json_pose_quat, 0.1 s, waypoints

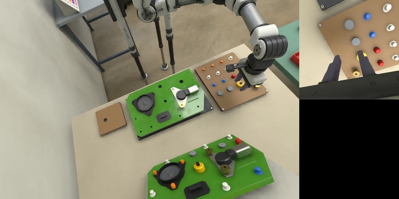R 784 211 91, 0 -1 -100, -98 19 0, 40. Base. Camera 964 -179 705, -44 -2 -90, 37 91 -20
{"arm": {"position": [0.784, 0.211, 0.091], "rotation": [0.002, 0.637, -0.771, 0.003], "gripper": 0.040}, "base": [0.000, 0.000, 0.000]}

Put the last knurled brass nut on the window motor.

{"arm": {"position": [0.793, 0.282, 0.072], "rotation": [0.000, 0.718, -0.696, 0.004]}}
